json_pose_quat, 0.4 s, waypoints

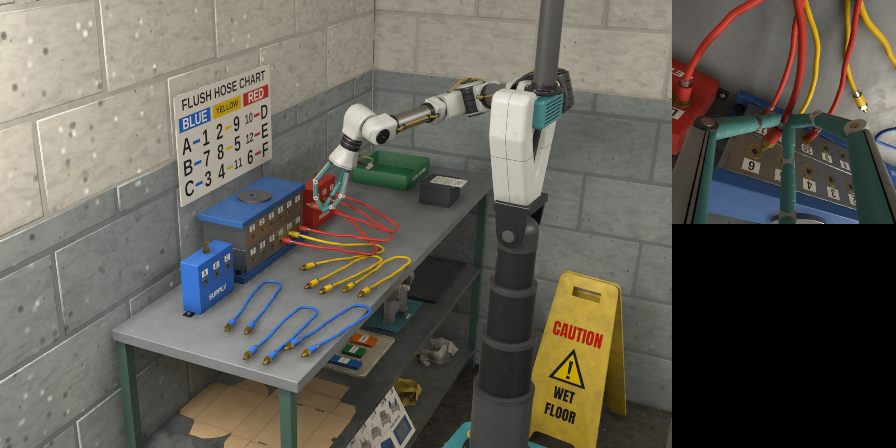R 633 -71 133, 32 18 -93, -17 98 13, 4, tips 0 -10 198, 6 6 197, -1 7 195. Base. Camera -650 1847 1027, 50 -78 -38, -84 -54 1
{"arm": {"position": [0.633, -0.071, 0.133], "rotation": [0.171, -0.071, 0.980, 0.079], "gripper": 0.004, "thumb": [0.000, -0.010, 0.198], "index": [0.006, 0.006, 0.197], "middle": [-0.001, 0.007, 0.195]}, "base": [0.000, 0.000, 0.000]}

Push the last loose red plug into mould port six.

{"arm": {"position": [0.649, -0.067, 0.126], "rotation": [0.179, -0.050, 0.979, 0.078], "gripper": 0.043, "thumb": [0.000, 0.023, 0.182], "index": [-0.030, -0.017, 0.175], "middle": [0.028, -0.016, 0.176]}}
